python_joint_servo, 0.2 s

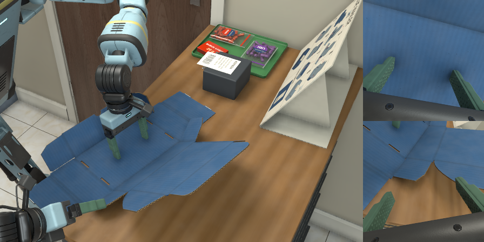R joints 69 67 -60 107 -65 38 -103, 510 -223 80, 35 79 -51, 73 11 67, 100. L joints 113 22 -107 102 -101 69 -119, 485 53 19, 17 -5 -98, -38 -92 -1, 90. Torso joints 451. Base. Camera 933 -725 923, -27 68 -68, 93 36 0
right.servo_j([1.208, 1.162, -1.039, 1.871, -1.127, 0.670, -1.799])
right.gripper.move(0.100)
left.servo_j([1.978, 0.380, -1.870, 1.777, -1.764, 1.205, -2.085])
left.gripper.move(0.090)
torso.move(0.451)
base.move(0.000, 0.000, 0.000)

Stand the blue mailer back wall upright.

right.servo_j([1.203, 1.144, -1.049, 1.828, -1.024, 0.711, -1.600])
left.servo_j([1.965, 0.374, -1.877, 1.763, -1.776, 1.195, -2.089])
